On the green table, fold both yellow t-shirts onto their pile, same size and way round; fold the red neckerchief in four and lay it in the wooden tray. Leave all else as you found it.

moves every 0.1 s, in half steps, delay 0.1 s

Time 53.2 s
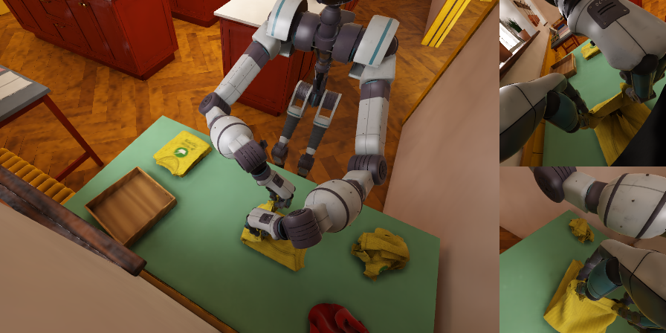C554 R534703355500600500587500451000t521544653i530564655m506562654e468684461 L516703326500600500587500451001t521454654i530431655m506435655e618681378

R550532472 L550532470
R548534472 L548536474
R548540474 L548540474
R544544474 L546542474
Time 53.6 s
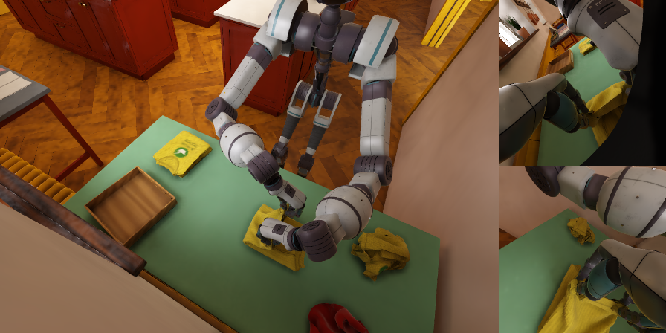C554 R544710349500600500587500451000t521544653i530564655m506562654e475686456 L526710320500600500587500451001t521454654i530431655m506435655e624682378

R544546476 L542546476
R538550479 L538550479
R536554481 L534552479
R530552481 L528552481
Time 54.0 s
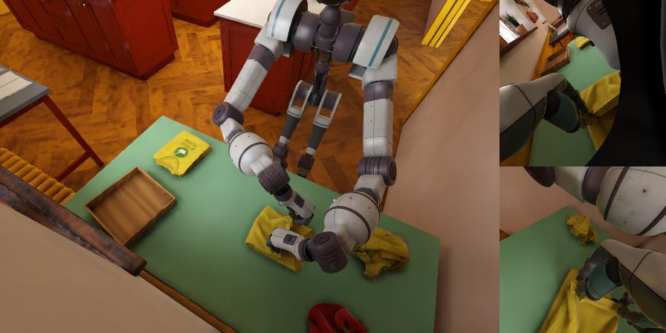C554 R552719344500600500587500451000t521544653i530564655m506562654e483689453 L534719315500600500587500451001t521454654i530431655m506435655e628684379

R523544486e520510494 L523546488
R515534491 L515536493
R508518497 L508520495
R504508500
